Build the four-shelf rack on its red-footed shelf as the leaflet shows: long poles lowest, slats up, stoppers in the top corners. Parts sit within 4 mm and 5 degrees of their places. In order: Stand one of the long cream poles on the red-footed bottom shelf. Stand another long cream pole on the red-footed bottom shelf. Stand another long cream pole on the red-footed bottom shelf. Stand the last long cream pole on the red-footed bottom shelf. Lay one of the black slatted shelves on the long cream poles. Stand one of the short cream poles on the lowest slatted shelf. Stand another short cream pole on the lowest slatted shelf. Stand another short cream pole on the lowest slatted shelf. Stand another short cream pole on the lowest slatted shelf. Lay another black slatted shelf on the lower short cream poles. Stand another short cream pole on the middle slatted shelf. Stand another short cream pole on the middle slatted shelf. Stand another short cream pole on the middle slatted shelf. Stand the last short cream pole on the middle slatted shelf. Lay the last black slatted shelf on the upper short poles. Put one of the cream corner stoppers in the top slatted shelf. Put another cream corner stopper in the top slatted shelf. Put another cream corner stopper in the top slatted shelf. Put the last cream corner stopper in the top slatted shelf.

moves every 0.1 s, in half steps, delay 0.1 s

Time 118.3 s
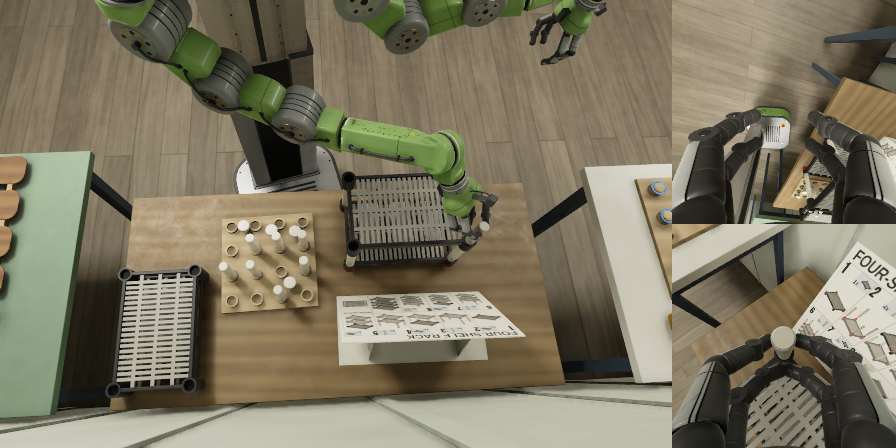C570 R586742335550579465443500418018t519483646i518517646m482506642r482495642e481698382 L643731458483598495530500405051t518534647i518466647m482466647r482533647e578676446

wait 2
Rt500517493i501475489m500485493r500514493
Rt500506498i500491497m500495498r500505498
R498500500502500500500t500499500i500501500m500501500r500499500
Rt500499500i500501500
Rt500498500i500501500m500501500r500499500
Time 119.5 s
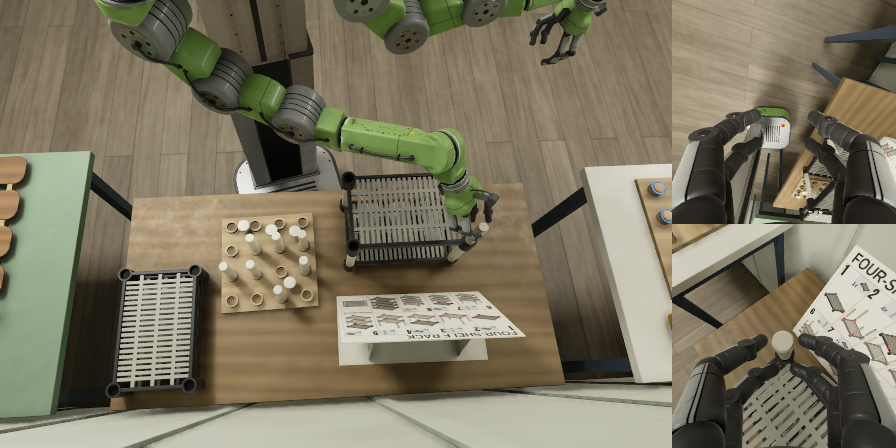C570 R586737335550579466443501418043t519470646i518529647m482522645r482479645e481697382 L643731458483598495530500405051t518534647i518466647m482466647r482533647e578676446

R469478501m500514501r500485501
R443494501
R414510501500502500500m500504500r500496500
R398514501500506500500t499503500i500497500m500497500r500503500
R390520502500512500500t499505500i500495500m500495500r500505500
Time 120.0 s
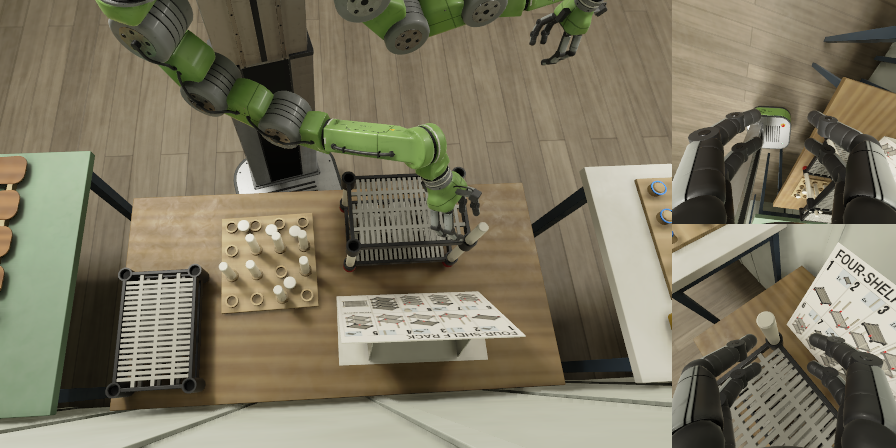C570 R573736336550579465442501418058t519463646i518536647m482536646r482464646e473704383 L644731458483598495530500405051t518534647i518466647m482466647r482533647e578676446

R390520502498516500500
R390524504498518500500t500505500i500495500m500495500r500505500
R393524506500522502500t500505500i500495500m500496500r500504500
R393526506500524502500t500501500i500498500m500499500r500501500
R393526506500526502500t500508499i500488498m500489498r500511498
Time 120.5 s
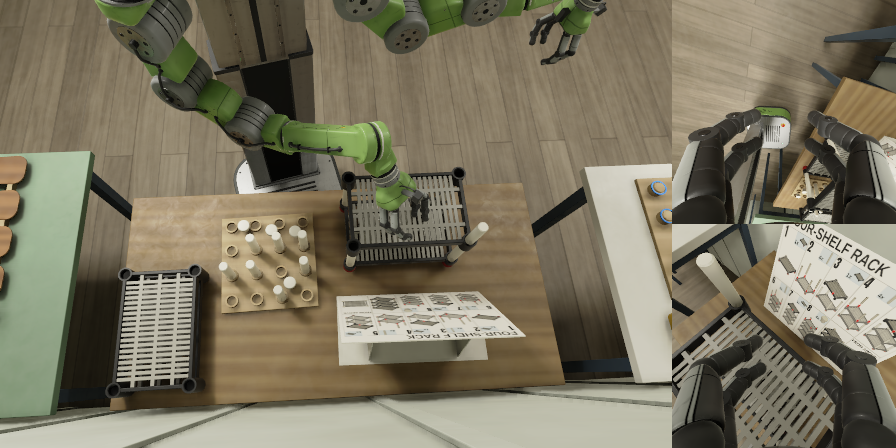C570 R542742336544579457429501430043t518470646i518529647m482529646r482471646e448720391 L643731458483598495530500405051t518534647i518466647m482466647r482533647e578676446

R391526506500528500500t500502500i500499500m500499500r500501500
R391526506500530500500t500506499i500492498m500492498r500508499
R391528506500530502500t500498501i500504501m500504501r500496501
R393530506498530502500
R393530508498530502500
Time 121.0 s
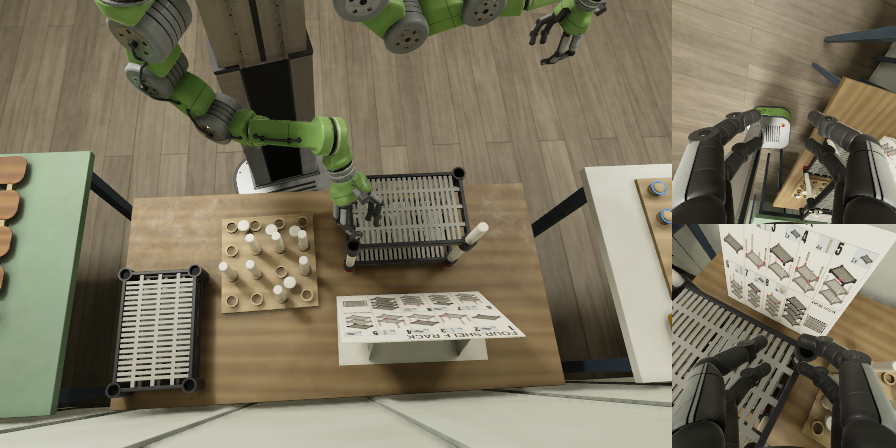C570 R517748338534579448415501447034t518474646i518524646m482525646r482475646e431726398 L643731458483598495530500405051t518534647i518466647m482466647r482533647e578676446

R393532508500530502500
R393532508500530502500
R393534508500530500500
R393536508500530500500
R393536508498528502500
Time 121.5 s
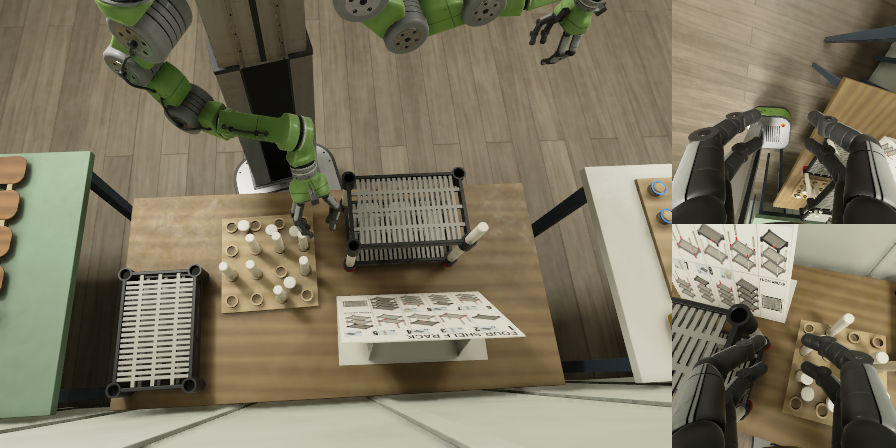C570 R487757340518579441404502473039t518472647i518528647m482528647r482472646e408728408 L643731458483598495530500405051t518534647i518466647m482466647r482533647e578676446

R395536507498526502500
R397538507500524502500
R395540509500520502500
R396542511500518502500
R400544512500512500500
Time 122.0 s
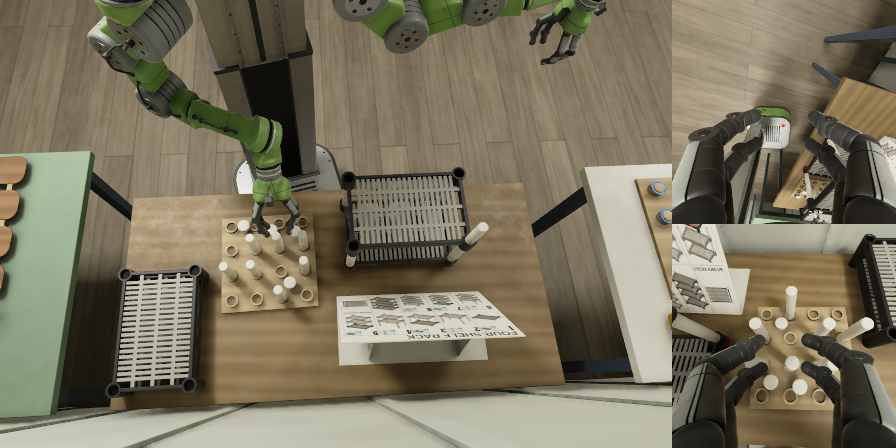C570 R462766342506579439400501490039t518472647i518528647m482528647r482472646e394727417 L643731458483598495530500405051t518534647i518466647m482466647r482533647e579676446

R407546513500508500500
R427542510
R450534507
R476520503
R492508502
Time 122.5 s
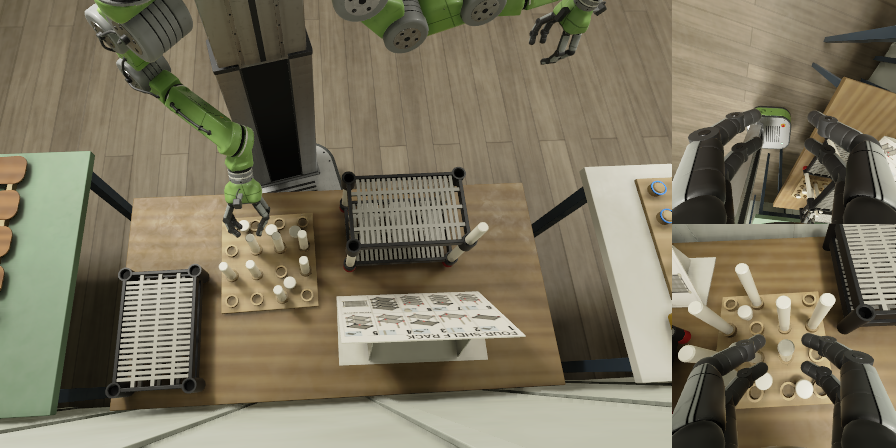C570 R444776345503579439400501495039t518472647i518528647m482528647r482472646e383721432 L643731458483598495530500405051t518534647i518466647m482466647r482533647e579677446

hold
Re496512501
hold
hold
R498512498t500504500i500497500m500497500r500502500
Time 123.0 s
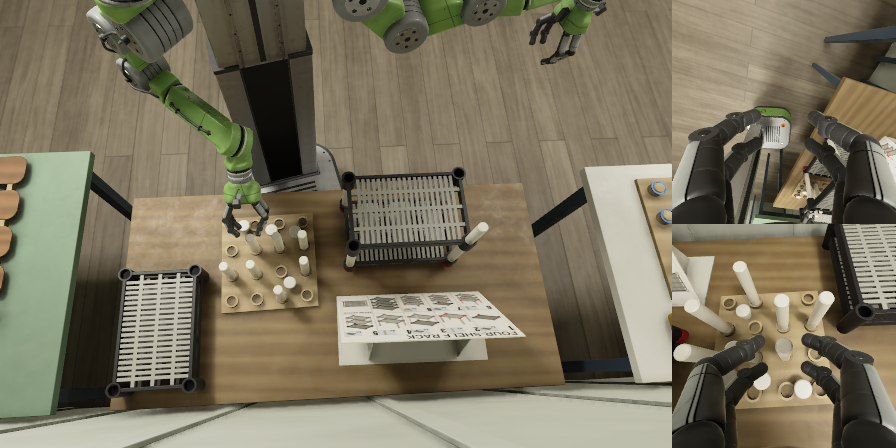C570 R444776345503579439400501495039t518472647i518528647m482528647r482472646e382722432 L643731458483598495530500405051t518534647i518466647m482466647r482533647e579677446

R497526497t500504499i500495499m500496499r500504499
R499542496t500512496i500483495m500484495r500516495
R500550498t500501500i500499500m500499500r500501500
R498544500t500507498i500490497m500490498r500509498
R498530500t500495502i500507503m500506503r500494503
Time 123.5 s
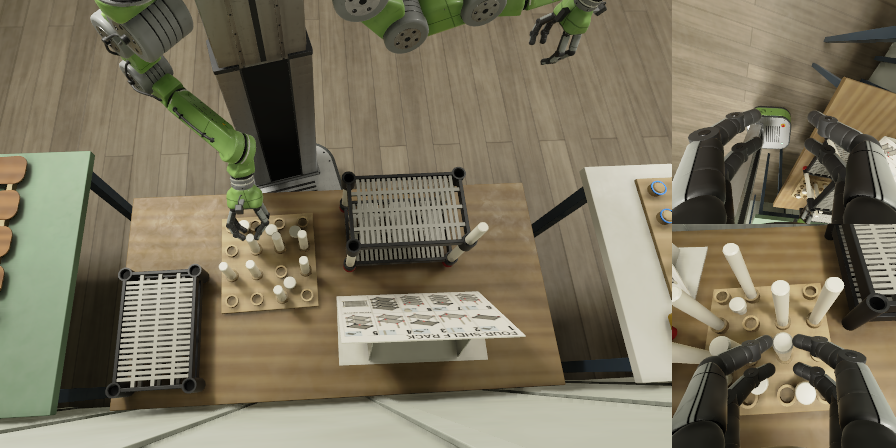C570 R444786344503579439400500496024t518479646i518519645m482520645r482480645e384724432 L643731458483598495530500405051t518534647i518466647m482466647r482533647e579677446

R498518500
R498512500500500500500t500497502i500504502m500501502r500498502
Rt500499500m500496500r500504500
Rr500505500
Rm500495500r500505500
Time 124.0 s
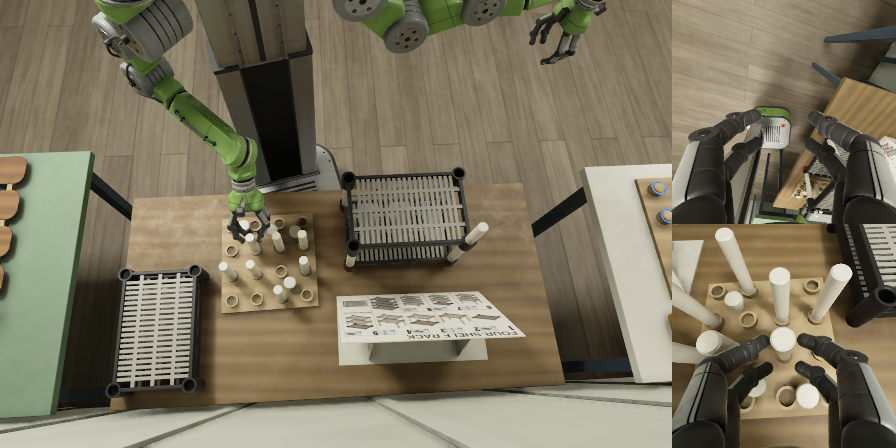C570 R444789345503579439400500495030t518477647i518523647m482519647r482480646e384725431 L643731458483598495530500405051t518534647i518466647m482466647r482533647e579677446

Rm500495500r500504500
Ri500498499m500499500r500501500
Rt500513496i500480493m500483493r500517493
Rt500501500i500497500m500499500r500502500
Rt500500501i500497501
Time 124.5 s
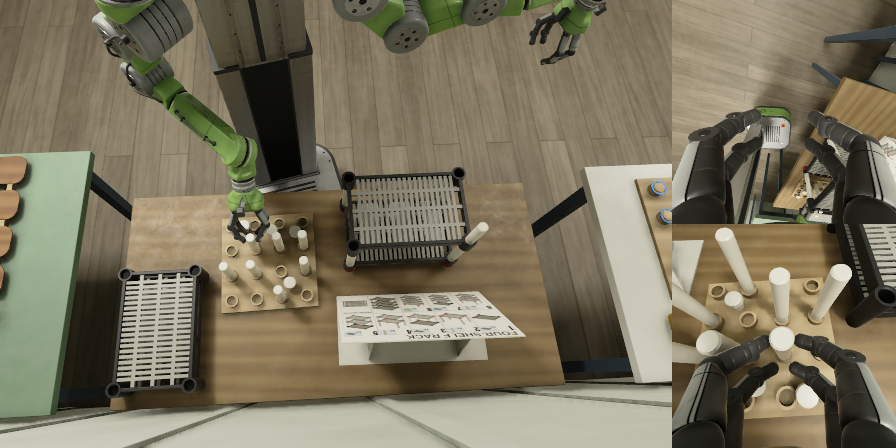C570 R444789345503579439400500495021t518480645i518517645m482509644r482490644e384725431 L643731458483598495530500405051t518534647i518466647m482466647r482533647e579677446

R500500498t500509497i500487495m500492496r500508497
Rt500523490i500469484m500472484r500527484
Rt500532483i500459472m500461471r500539472
Rt500530484i500460474m500468476r500533476
Rt500530484i500459474m500467477r500533477
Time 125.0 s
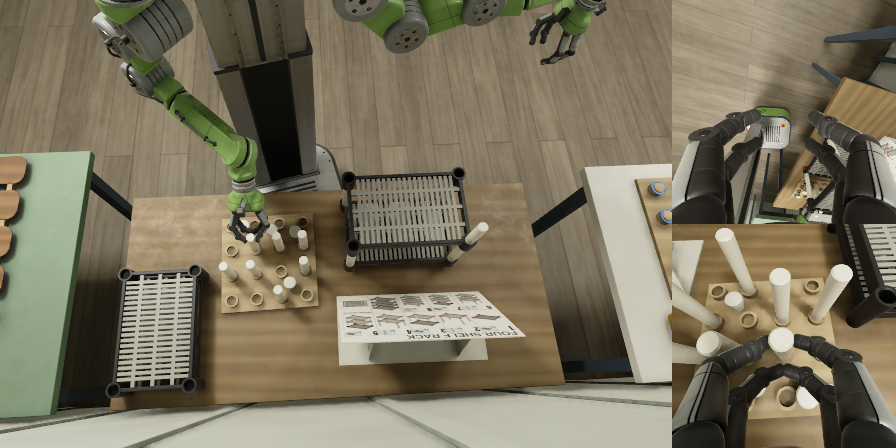C570 R444789344503579439400500495018t518482645i518515645m482504642r482495642e384725431 L643731458483598495530500405051t518534647i518466647m482466647r482533647e579677446

Rm500468477
R498490498
R498468498
R500440500
R504412499i500460475m500468478e495494497
R514398497500496502500e501504487
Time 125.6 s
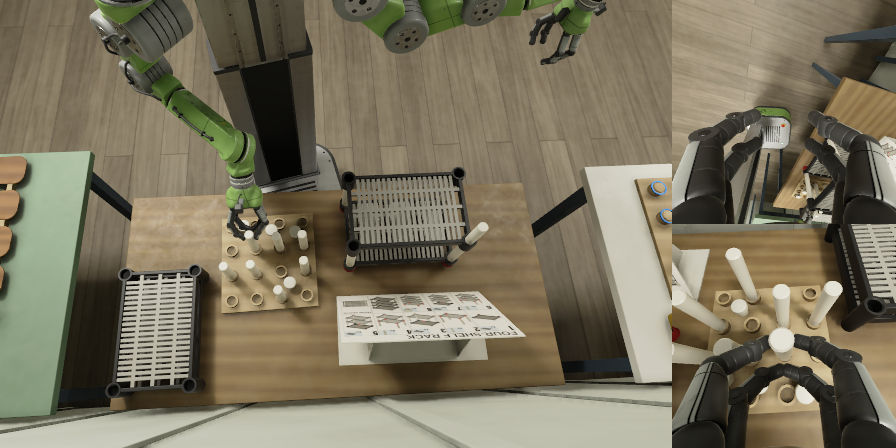C570 R444780344503579439400500495018t518482645i518515645m482504642r482494642e383724432 L643731458483598495530500405051t518534647i518466647m482466647r482533647e579677446

R526394496500494502500e511510475
R541398499500490500500t501529486i500461476m500469478r500532478e518510463
R556406502500486500500
R567414507500482500500
R576424511500478500500t500528486i500461477m500470479r500531479
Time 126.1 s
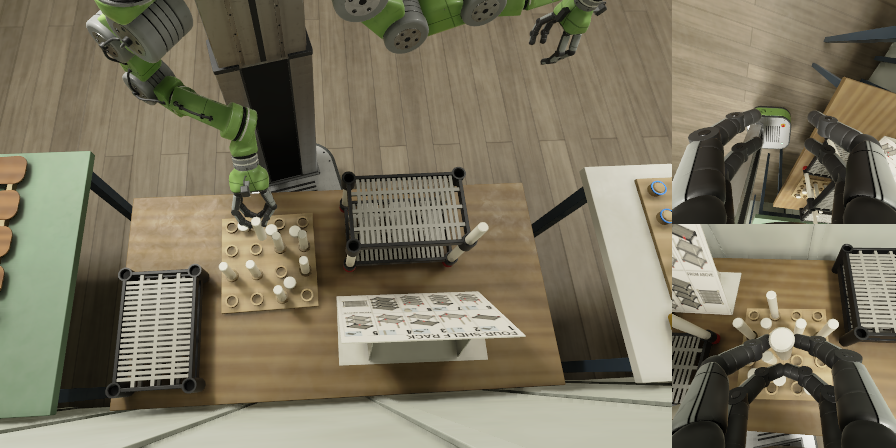C570 R454754344508579439401500486018t519482645i518516645m482504642r482494643e386725425 L643731458483598495530500405051t518534647i518466647m482466647r482533647e579676446

R584434516500476500500t499527486i500462477
R590442519500474500500i500463478m500471480r500530480
R593450522500474500500t500526487i500463479m500472481r500529481
R596456523502472500500
R598460525502470500500i500464479
